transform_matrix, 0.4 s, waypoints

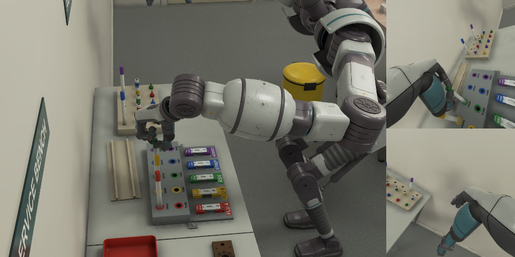R 659 -160 283, 0 0 -100, 100 0 0, 119, tips 21 -14 152, 30 130 154, 6 130 155. L 756 550 142, 4 -4 -100, -75 66 -5, 1, tips 24 -41 133, 27 -70 136, 9 -54 81. Camera 792 1739 1014, -10 -82 -57, -99 11 1
right matrix: 0.001 1.000 -0.001 0.659 1.000 -0.001 0.000 -0.160 0.000 -0.001 -1.000 0.283; gripper: 0.119; thumb: 0.021 -0.014 0.152; index: 0.030 0.130 0.154; middle: 0.006 0.130 0.155
left matrix: -0.663 -0.748 0.038 0.756 -0.749 0.662 -0.040 0.550 0.005 -0.055 -0.998 0.142; gripper: 0.001; thumb: 0.024 -0.041 0.133; index: 0.027 -0.070 0.136; middle: 0.009 -0.054 0.081

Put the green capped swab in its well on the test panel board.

left matrix: -0.663 -0.748 0.038 0.756 -0.749 0.661 -0.041 0.550 0.006 -0.055 -0.998 0.131; gripper: 0.000; thumb: 0.025 -0.045 0.132; index: 0.028 -0.066 0.134
